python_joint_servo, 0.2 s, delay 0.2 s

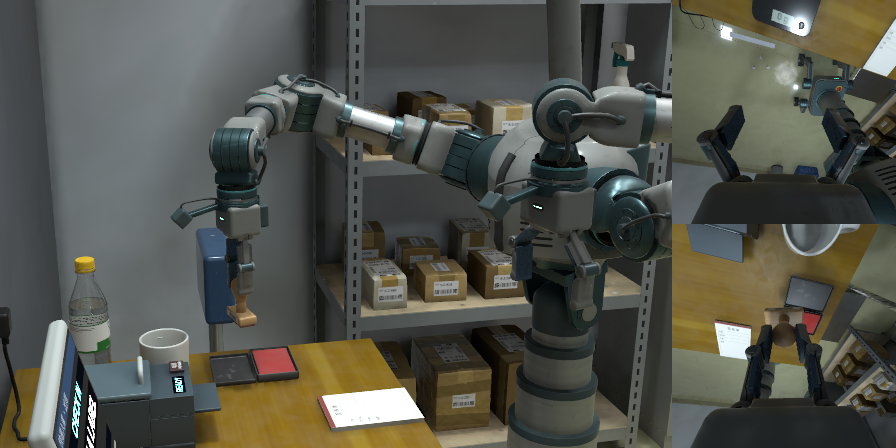R joints 119 34 -108 92 -72 84 -126, 541 -158 187, -1 0 -100, 1 -100 0, 30. L joints 7 117 23 121 125 -93 38, 344 360 310, 0 0 -100, 0 -100 0, 96. Torso joints 252. Base. Camera 1028 1151 694, -43 -86 -28, -89 45 0
right.servo_j([2.082, 0.591, -1.889, 1.604, -1.251, 1.467, -2.205])
right.gripper.move(0.030)
left.servo_j([0.130, 2.046, 0.399, 2.114, 2.177, -1.628, 0.661])
left.gripper.move(0.096)
torso.move(0.252)
base.move(0.000, 0.000, 0.000)

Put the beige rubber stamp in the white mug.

right.servo_j([2.009, 0.467, -1.900, 1.174, -1.254, 1.508, -2.467])
right.gripper.move(0.020)
left.servo_j([0.132, 2.044, 0.398, 2.114, 2.178, -1.630, 0.661])
